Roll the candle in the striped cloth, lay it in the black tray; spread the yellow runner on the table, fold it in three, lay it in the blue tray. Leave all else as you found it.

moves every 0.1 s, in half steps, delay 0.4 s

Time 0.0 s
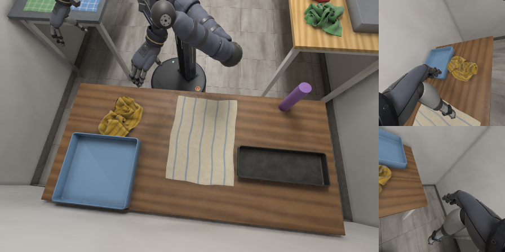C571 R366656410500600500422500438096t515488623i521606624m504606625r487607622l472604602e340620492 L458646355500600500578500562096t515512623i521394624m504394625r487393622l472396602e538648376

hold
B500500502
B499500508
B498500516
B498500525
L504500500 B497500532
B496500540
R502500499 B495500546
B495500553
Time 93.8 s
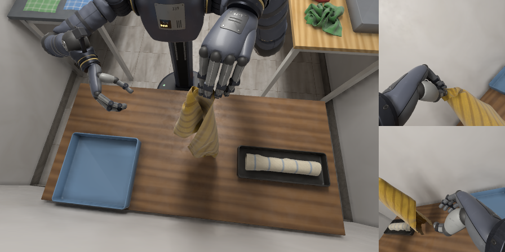C571 R447630319583550478474500403040t515519624i521574626m504575625r488575621l472577609e355649392 L508578296479587456538549579000t514462625i518449626m503447625r488453622l473451610e561615361

R504498502499496498500t500506499i500496499m500498499 L499500503500506496500
R507498500501492497500t500501500i500499500m500499500 L499500506497512492500
R507500500501490497500t500500501m500499500 L498498508494518490500
R510498501499488498500t500499500i500501500 L501500509491522487500
R514498500499484498500m500499500 L500500512491526482500
R517496501501482497500 L500500514490528480500
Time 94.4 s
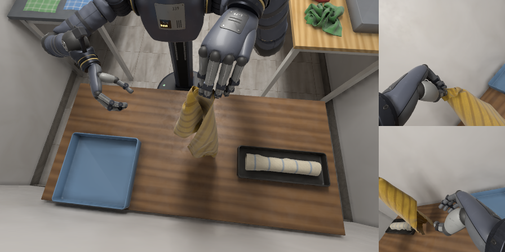C571 R447630319585550480477500403035t515523624i521571625m504573625r488573621l472575609e355649392 L508578296480588456543548576000t514462625i518449626m503447625r488453622l473451610e561615361

R514496500501482497500 L500500514490530480500
R514496500501482497500 L500500514490530480500
R515496502500482496500 L500498514490530480500
R515496502500482496500 L500498514492530479500
R514498500501482497500 L497500514492532479500
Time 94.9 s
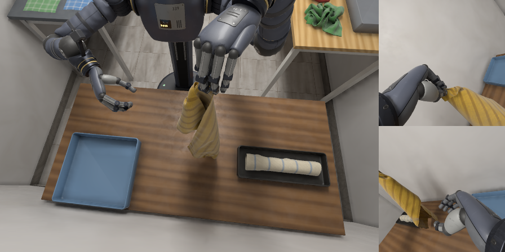C571 R451630319588548493491501400036t515522624i521572625m504572625r488573621l472575609e356650390 L508578299483586453567545559000t514462625i518449626m503447625r488453622l473451610e562615361

R516498499501482497500 L497500514490532480500
R516498499499482498500 L500500514490530480500
R517498501499482498500 L501500513490530480500
R517498501501482497500 L500500514490530480500
R514498500500482496500 L500500514490530480500t504475490
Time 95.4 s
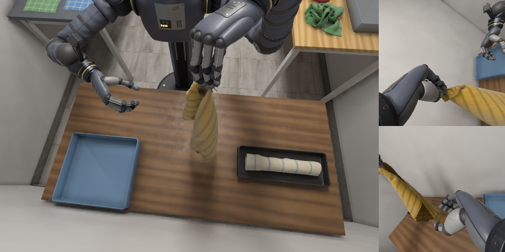C571 R455629320589545508509501400036t515522624i521572625m504572625r488573621l472575609e360652386 L507578303485585449588534532000t514462625i518449626m503447625r488453622l473451610e561613361

R513498501500484496500 L500500514490530480500
R510498501501488497500 L499500513489530479500
R507498500500492500500 L500500514489530479500
L500500514492530479500
R501500502500498500500 L500500514492530479500
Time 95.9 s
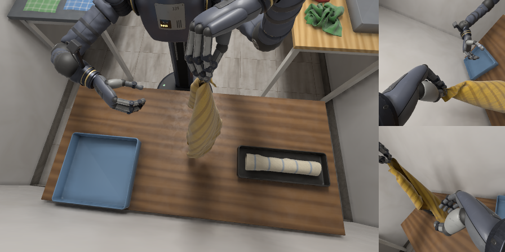C571 R460628321588542523525500403036t515522624i521572625m504572625r488573621l472575609e365654382 L508578306486582445598519503000t514462625i518449626m503447625r488453622l473451610e559610361

R501500502 L498498515490530480500e495476508
L498500515490530480500e503472512
L501500513490530480500e508468516
L501500513490530480500e506468517
L501500513490530480500e505468518
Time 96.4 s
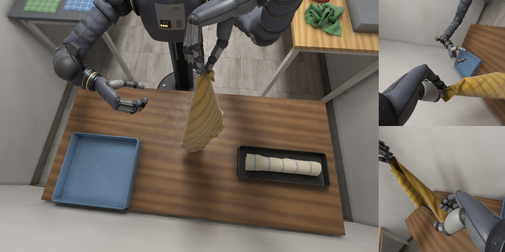C571 R461628321587542526529500404036t515522624i521572625m504572625r488573621l472575609e366654381 L507578310485579441596498473000t514461625i518449626m503447625r488453622l473451610e556604363

L500500514490530480500e502468518
L500500514490528480500e498470515
L501500513490528480500e494474513
L502500511492524484500e496476512
L500500507494518487500e498480511
